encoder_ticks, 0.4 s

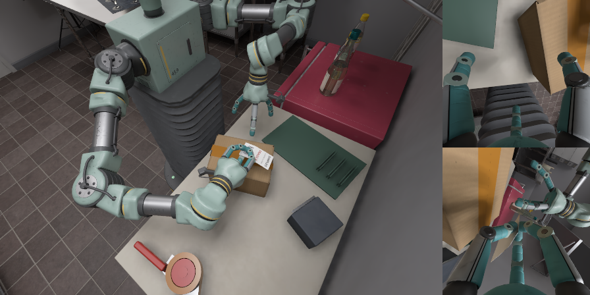R joints 66 52 -67 87 -60 83 84, 491 -148 223, -15 93 -32, 7 33 94, 0, tips 0 -6 146, 6 5 146, -5 6 146. L joints 94 25 -90 119 -119 95 7, 417 17 175, 7 -19 -98, 51 -84 20, 142, tips 0 82 147, 71 -41 147, -71 -41 146. Torso joints 406. Base. Camera 661 -438 754, -37 41 -83, 79 61 -6
2803,2642,1290,3039,1368,2993,3001,0,0,-6,146,6,5,146,-5,6,146,3119,2332,1029,3399,690,3127,2125,142,0,82,147,71,-41,147,-71,-41,146,406,0,0,2048

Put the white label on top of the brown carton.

2764,2670,1279,3092,1380,3063,2920,10,0,9,137,-12,-7,132,14,-7,131,3119,2333,1029,3398,690,3127,2124,142,0,82,146,71,-41,147,-71,-41,146,406,0,0,2048
